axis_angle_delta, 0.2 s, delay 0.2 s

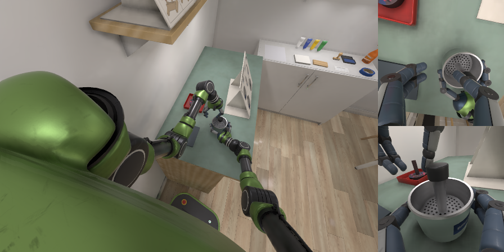R 645 161 46, 73 65 -20, 67 -74 -1, 96, tips 0 -57 145, 12 56 146, -12 57 146. L 639 219 110, 0 0 -100, 37 -93 0, 50, tips 0 32 145, 12 -35 146, -12 -35 146. Base. Camera 91 41 850, 45 30 -84, 55 -83 0

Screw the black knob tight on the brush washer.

right position: -0.1 -0.1 -0.5; rotation: -0.98 0.03 -0.21 0.6; gripper: 8.2; thumb: 0.0 2.5 0.0; index: 0.0 -2.1 0.1; middle: 0.0 -2.1 0.1
left position: 0.7 -4.2 0.0; rotation: 0.78 -0.12 0.61 0.3; gripper: 5.5; thumb: 0.0 0.6 0.0; index: 0.0 -0.1 0.0; middle: 0.0 -0.1 0.0
base: 0.0 0.0 0.0
